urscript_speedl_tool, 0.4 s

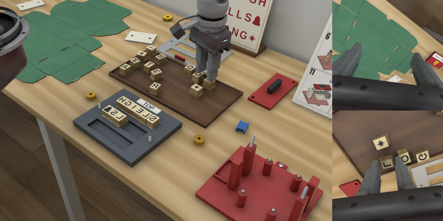R 97 535 759, -1 100 -1, -59 0 80, 30. L -503 344 932, 0 100 0, -95 0 30, 94. Base. Camera 1396, -1 66 75, 100 1 0

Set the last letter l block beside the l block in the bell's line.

speedl(in_tool([-0.035, -0.002, 0.026, -0.01, -0.01, -0.18]), a=5) # right
rq_move(174) # right
speedl(in_tool([0.000, 0.000, 0.000, 0.00, 0.00, 0.00]), a=5) # left
rq_move(0) # left
set_base([0.000, 0.000, 0.000])
